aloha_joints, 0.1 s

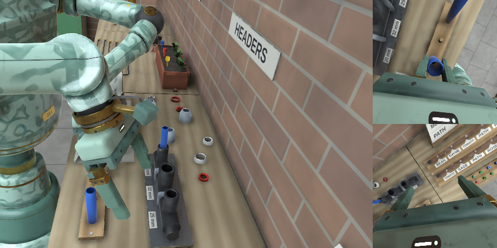R joints 123 62 -118 110 -120 79 27, 518 -327 305, 43 -1 -90, 0 -100 1, 110. L joints 90 9 -117 118 -146 66 45, 316 -53 96, 18 -31 -93, -86 -51 1, 31. Torso joints 399. Base. Camera 630 -683 672, -10 84 -54, 97 19 12
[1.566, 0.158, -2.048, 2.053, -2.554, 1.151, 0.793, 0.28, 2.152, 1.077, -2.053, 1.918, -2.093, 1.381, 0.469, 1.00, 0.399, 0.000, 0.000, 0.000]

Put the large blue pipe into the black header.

[1.631, 0.196, -1.996, 2.037, -2.439, 1.152, 0.739, 0.19, 2.151, 1.076, -2.053, 1.915, -2.092, 1.380, 0.469, 1.00, 0.399, 0.000, 0.000, 0.000]
